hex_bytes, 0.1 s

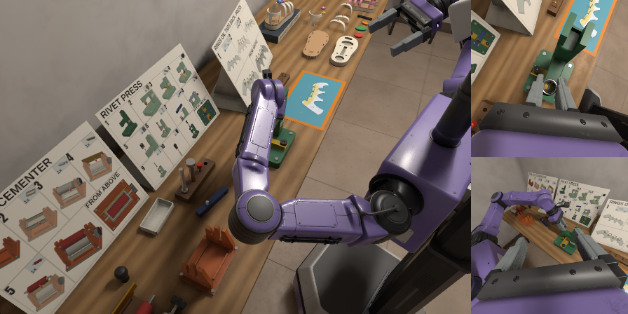R 378 444 791, -85 46 -24, -30 -6 95, 94. L 107 718 800, 11 84 53, 98 0 -21, 26. Base. Camera 1649, 0 75 66, 100 0 0

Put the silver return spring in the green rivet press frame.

8008008008008008000008008008008008008008DA800800800
